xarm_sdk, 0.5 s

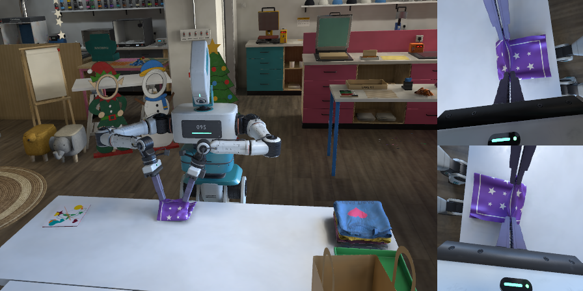R 447 -136 854, 15 26 -95, 99 0 15, 4. L 446 -24 852, 14 -34 -93, -99 0 -15, 4. Base. Camera 2031 429 1725, -92 -17 -35, -16 99 -4
right.set_servo_cartesian([446.5, -136.4, 854.5, 170.9, -15.0, 92.6])
right.set_gripper_position(24)
left.set_servo_cartesian([445.6, -23.9, 852.2, -170.9, -19.6, -93.0])
left.set_gripper_position(27)
base.move(0.0, 0.0, 0.0)

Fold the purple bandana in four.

right.set_servo_cartesian([445.0, -136.4, 853.7, 171.0, -14.8, 92.8])
right.set_gripper_position(41)
left.set_servo_cartesian([444.1, -24.2, 851.5, -170.9, -19.4, -93.0])
left.set_gripper_position(0)
base.move(0.0, -0.1, 0.0)
